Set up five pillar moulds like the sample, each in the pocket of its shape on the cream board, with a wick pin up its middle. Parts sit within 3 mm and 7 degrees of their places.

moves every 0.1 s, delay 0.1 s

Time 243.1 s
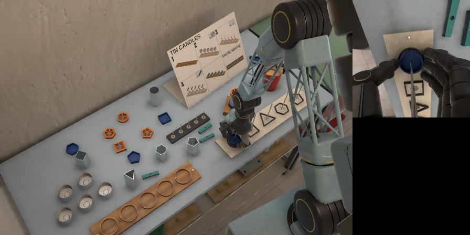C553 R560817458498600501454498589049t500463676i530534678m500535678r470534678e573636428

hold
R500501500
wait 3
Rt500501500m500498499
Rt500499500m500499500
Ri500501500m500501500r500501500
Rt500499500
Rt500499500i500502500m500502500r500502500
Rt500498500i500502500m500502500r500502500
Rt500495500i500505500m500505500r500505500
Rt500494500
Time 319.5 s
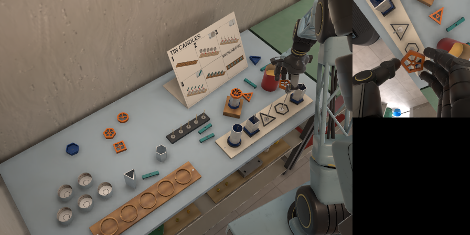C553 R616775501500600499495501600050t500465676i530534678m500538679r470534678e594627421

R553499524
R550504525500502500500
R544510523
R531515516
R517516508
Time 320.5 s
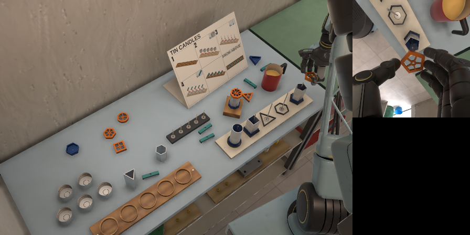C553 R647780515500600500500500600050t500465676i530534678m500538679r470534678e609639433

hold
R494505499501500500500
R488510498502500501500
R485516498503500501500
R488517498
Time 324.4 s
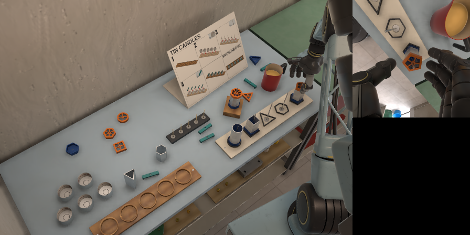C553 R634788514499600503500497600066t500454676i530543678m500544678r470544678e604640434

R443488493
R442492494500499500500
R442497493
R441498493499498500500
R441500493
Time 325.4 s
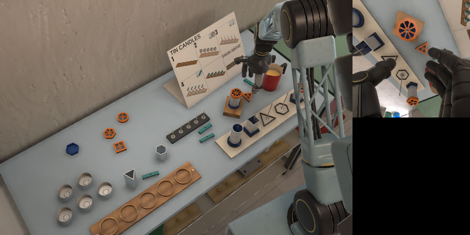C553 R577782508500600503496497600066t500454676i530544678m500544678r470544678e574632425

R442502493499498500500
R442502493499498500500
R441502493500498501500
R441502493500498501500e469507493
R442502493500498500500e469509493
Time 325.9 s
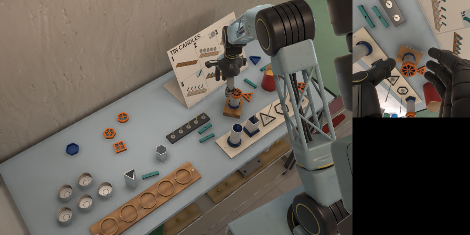C553 R548784505500600502493498600066t500454676i530544678m500544678r470544678e559635422

R442503493500498500500e470510493
R442503493500498500500
R442501493500498500500
R442502493500498500500
R442502493499498501500
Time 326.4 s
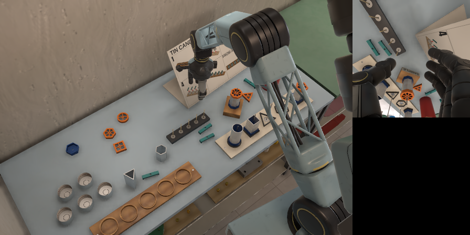C553 R518785502500600501490499599066t500454676i530544678m500544678r470544678e544640418

R442503493499498501500
R442502493
R442503492500498500500
R442503492
R443505493
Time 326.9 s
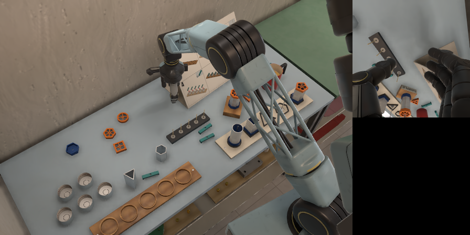C553 R489786499500600500487500599066t500454676i530544678m500544678r470544678e530648416

R443506494500499501500
R443509493
R443512492500498500500
R445518493
R447523493
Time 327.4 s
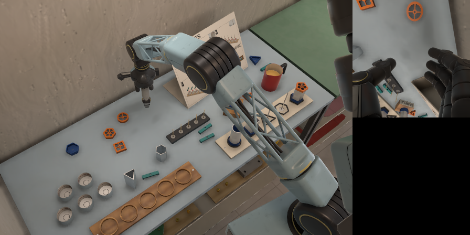C553 R460790496501600500485500599066t500454676i530544678m500544678r470544678e516662415

R453531494
R458537495
R468544496
R478546497
R490539499
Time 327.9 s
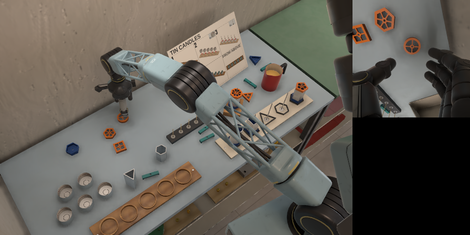C553 R437806494501600499484501599066t500454676i530544678m500544678r470544678e504685417

R496528500
R500514501
hold
R501500500
hold
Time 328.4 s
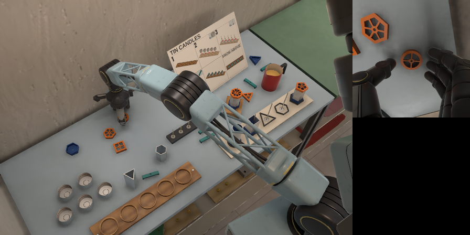C553 R434818494501600500484500599066t500454676i530544678m500544678r470544678e502694418

hold
R500503501t500501500
R501506501t500503500i500498500m500498500r500498500
R501510501t500501500i500499500m500499500r500499500
R501509500t500501500
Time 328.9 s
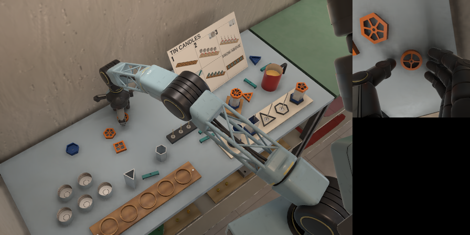C553 R434819494500600500484500599066t500455676i530543678m500544678r470544678e502695419

R501506500t500504500i500498500m500498500r500498500
Rt500501500i500499500m500499500r500499500
Rt500504500i500498500m500498500r500498500
Rt500501500
Rt500505500i500495500m500495500r500495500
Rt500505500i500495500m500495500r500495500
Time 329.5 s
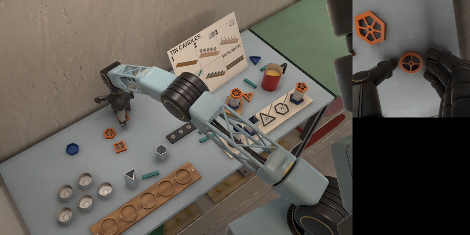C553 R434822494500600500484500599060t500458676i530541678m500541678r470541678e502697419

Rt500505500i500495500m500495500r500495500
Rt500504500i500495500m500495500r500495500
Rt500502500i500499500m500499500r500499500
Rt500504499i500499500m500498500r500499500
hold
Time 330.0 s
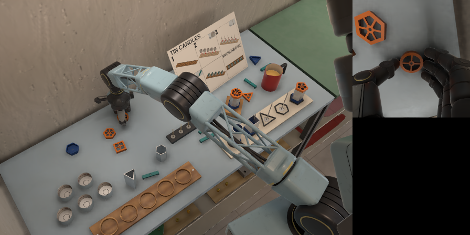C553 R434822494500600500484500599051t500463676i530535678m500537678r470535678e502697419

Rt500505499i500498500m500497499r500498500
Rt500504499
hold
Rm500495500
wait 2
R502491499
R507482498
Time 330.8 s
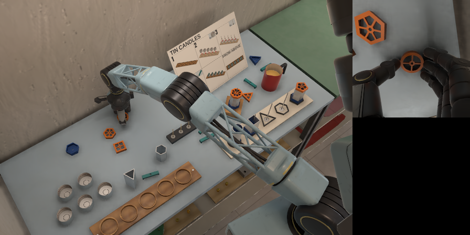C553 R434822494500600500484500599049t500464675i530534678m500537679r470534678e502697419

R519471496
R532467493e512449490
R542468491500498500500e517443489
R548471489500497500500e521445491
R552475488500496500500
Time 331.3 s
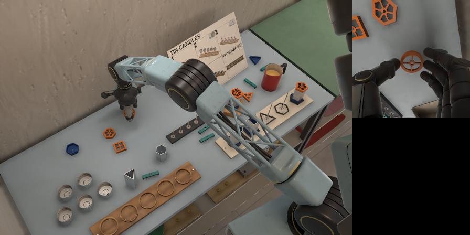C553 R446809491500600501483499599049t500464675i530534678m500537679r470534678e506677415

R553477488499496500500
R554479487499495499500
R555481488499494499500
R555482488499493499500
R555482488499493499500
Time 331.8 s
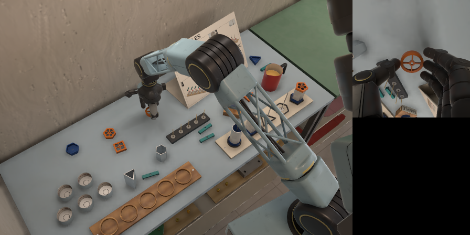C553 R472798484499600501475499597049t500464675i530533678m500537679r470534678e521653412

R554483488500492499500
R554483487500492499500
R555483487499492499500
R555483488499492499500
R555483488499492499500
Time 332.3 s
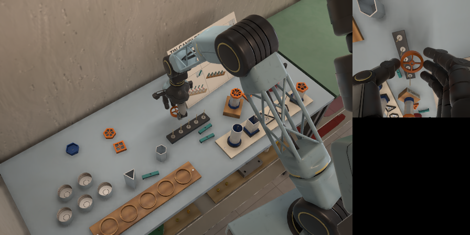C553 R499790477499600501462499592049t500464675i530533678m500537679r470534678e538635409

R555483487499492499500
R555484487499492500500
R555485488500493500500
R555485488499494499500
R555485487499494499500
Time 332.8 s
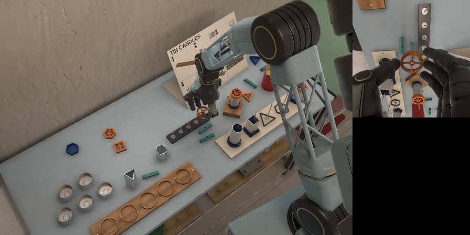C553 R527782470499600501449499586049t500464675i530533678m500537679r470534678e556622404

R556488487499495499500
R556490487500496500500
R554495487500497500500
R549501488
R535510492499499499500
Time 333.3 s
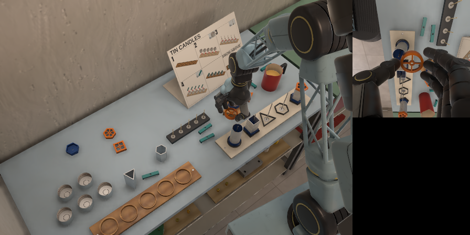C553 R555776463499600501442499582049t500464675i530533678m500537679r470534678e573614397

R519514496
R507511499
hold
hold
hold
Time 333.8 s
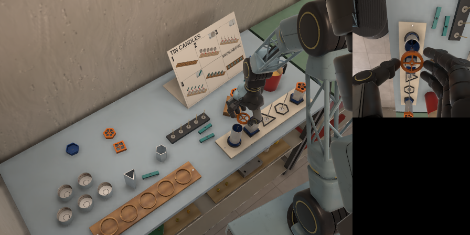C553 R565780460500600500441500581049t500464675i530533678m500537679r470534678e577614400

hold
R495506496501500500500
R490511492502500501500
R488517491502500501500
R490517493502500501500
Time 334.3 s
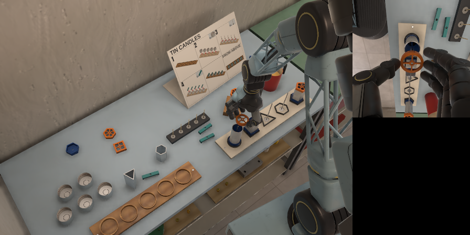C553 R563783459499600501441499581049t500464675i530533678m500537679r470534678e576615400

R495515495
R498511498
R500508500
R500508501
R500508500
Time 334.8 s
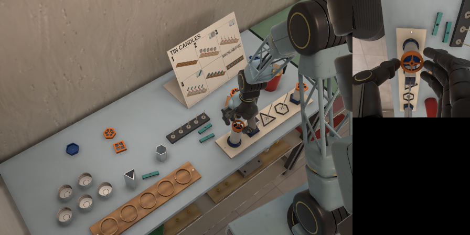C553 R560790457499600503441497581049t500464675i530533678m500537679r470534678e573618405

R500508500
R501508500
R501508500
R500505500
hold
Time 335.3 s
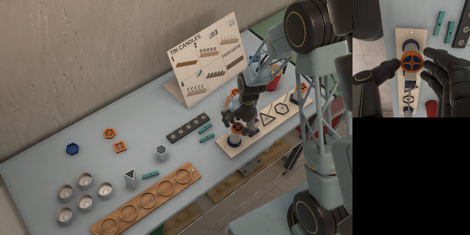C553 R560793457499600503441497581049t500464675i530533678m500537679r470534678e572620408

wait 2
Rt500502500m500496499
Rt500501500m500499500
Rt500499500m500501500
Ri500501500r500501500
Rt500499500i500502500m500501500r500502500
Rt500498500m500501500
Rt500496500i500504500m500503500r500504500
Rt500494500i500506500m500505500r500506500
Rm500503499
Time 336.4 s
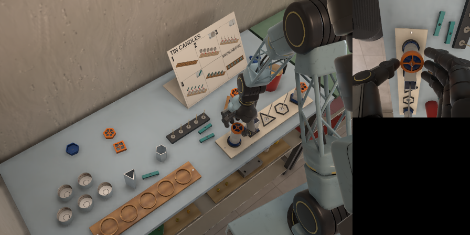C553 R560794457499600503441497581054t500462676i530535678m500539679r470536678e572620408

Rm500501499
Ri500502500
hold
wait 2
R497492500
R491484500
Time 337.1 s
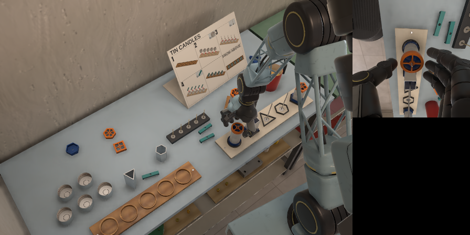C553 R560794457499600503441497581061t500458676i530541678m500541678r470541678e572620408

R476481499500498500500
R460485498500496500500
R447493498500492500500
R442500497500489499500e468507494
R441505497500485499500e467511499
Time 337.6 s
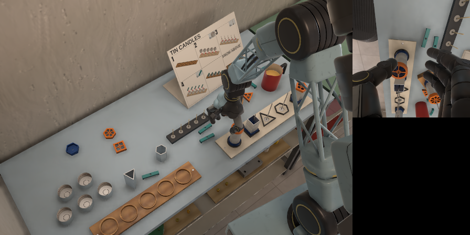C553 R543787457498600503435497576061t500458676i530541678m500541678r470541678e566618402

R441508497500482499500e470513502
R442509498500479500500e473514506
R443510497500478500500
R442511497500476500500
R442512497500475500500
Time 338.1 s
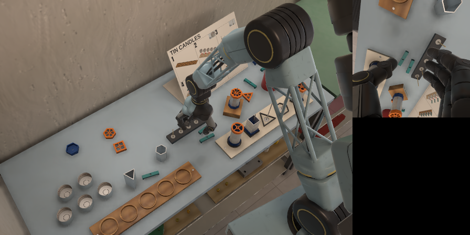C553 R514791456500600502414499550061t500458676i530541678m500542678r470541678e551624403

R443512498499474500500
R444512498499474500500
R444512497500474500500
R443512497500474500500
R442512497500475501500
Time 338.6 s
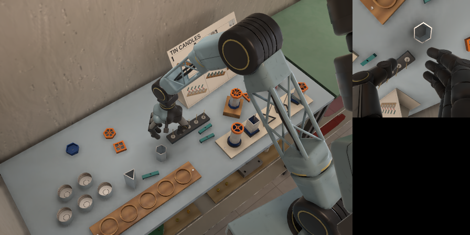C553 R485797455500600501400500507061t500458676i530541678m500542678r470541678e538635409

R443513498500477501500
R444515498500480501500
R444516497500482500500
R445517497500485500500
R446519497500488501500
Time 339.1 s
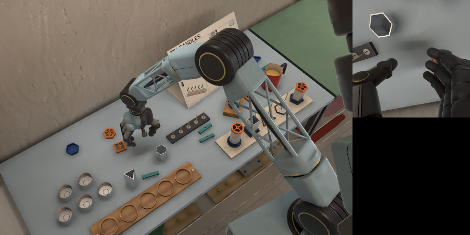C553 R456805454501600500405501470061t500458676i530541678m500542678r470541678e525650414

R449522498500491501500
R455525498500495501500
R469524498500497501500
R485521499
R496512500501500501500
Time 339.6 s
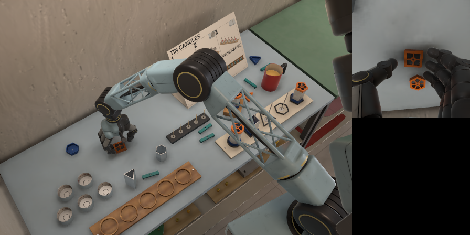C553 R434816454501600499409500459061t500458676i530541678m500542678r470541678e511669416

hold
hold
hold
hold
hold
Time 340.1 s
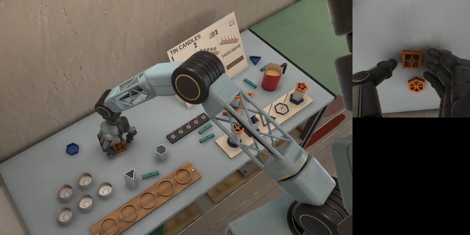C553 R434818454500600500409500459061t500458676i530541678m500542678r470541678e510671416

R499503500t500501500i500498500m500498500r500498500
R499507500i500499500m500499500r500499500
R499510501t500504500i500498500m500498500r500498500
R500508501t500502500i500498500m500497500
R500505500t500502500m500498500
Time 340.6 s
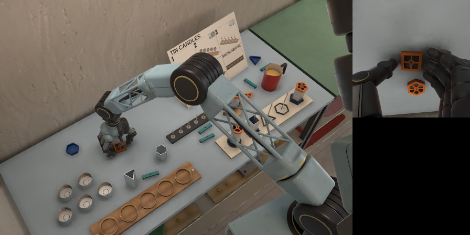C553 R433821454500600500409500459058t500459676i530540678m500540678r470539678e509673416

Rt500500501r500499500
Rt500500501m500499500
Rt500501500i500498500m500498500r500498500
Rt500505500i500495500m500495500r500495500
Rt500506500m500495500
Ri500495500m500495500r500495500
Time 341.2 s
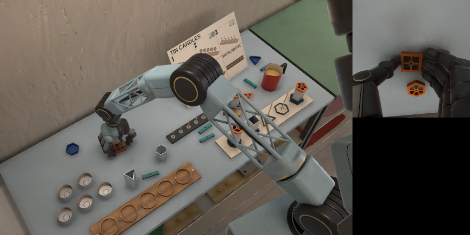C553 R433822454500600500409500459051t500462676i530536678m500536678r470536678e509674416

Rt500505500i500495500m500495500r500495500
Rt500503499i500498500m500498500r500498500
Rt500504499
Rt500505499i500498500m500497500r500499500
Rm500497499
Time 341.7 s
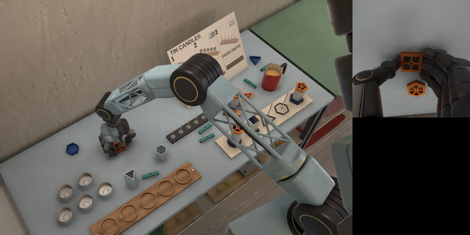C553 R433822454500600500409500459044t500466676i530532678m500533678r470532678e509674416

hold
Ri500498499m500496499
hold
R502495501
R504486501
R513476502
R527469504500501500500
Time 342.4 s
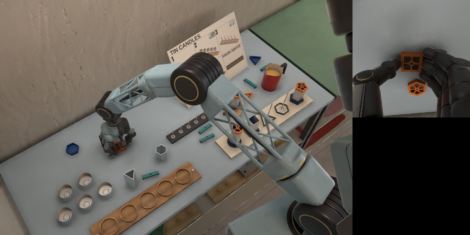C553 R434820454500600500409500459043t500466676i530531678m500533678r470531678e510672416

R541468507500503500500
R550471508500506500500
R554475509499509500500
R555478509499511499500e530465497
R556480509499513499500
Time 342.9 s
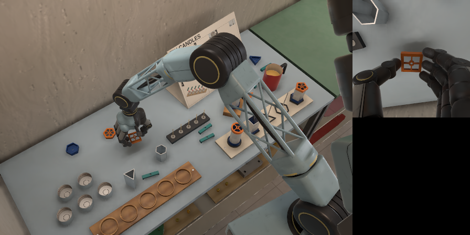C553 R454806457499600501406499466043t500466676i530531678m500533678r470531678e524654416

R557482508500515499500
R558483509500517499500
R558483510499519499500
R557484510499520500500
R557485509500521500500
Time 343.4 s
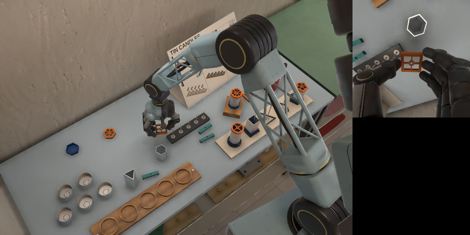C553 R483796461500600500400500493043t500466676i530531678m500533678r470531678e539638413

R558485509500522499500
R558484509499523499500
R558485509499523499500
R558485510500522499500
R557485509500522499500
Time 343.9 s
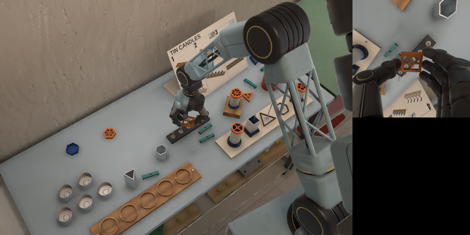C553 R515788465500600500406500535043t500466676i530531678m500533678r470531678e556626409

R557484509500521500500
R558485509500520500500
R558485509500519500500
R558486509499518499500
R558487509499517499500
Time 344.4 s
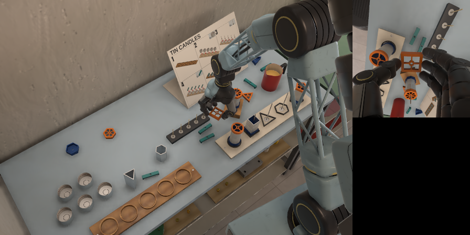C553 R541781469499600501422499563043t500466676i530531678m500533678r470531678e567619405

R559488510500514499500
R559490509500512499500
R558494509500509499500
R555500509500507500500
R545507507500504500500e515504508
